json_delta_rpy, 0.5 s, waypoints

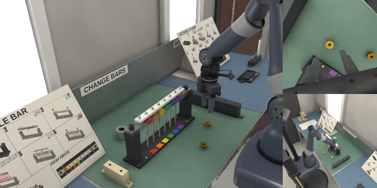R 376 -66 99, 1 0 -100, -82 57 0, 48. Base. Camera -71 863 712, 58 -67 -47, -77 -63 -6

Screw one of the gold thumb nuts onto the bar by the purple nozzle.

{"arm": {"position": {"x": -1.8, "y": -4.1, "z": -56.0}, "rotation": {"roll": -0.1, "pitch": -0.3, "yaw": -4.5}, "grip": 0.46}, "base": {"forward": -0.3, "left": 0.3, "turn_left": 0.0}}
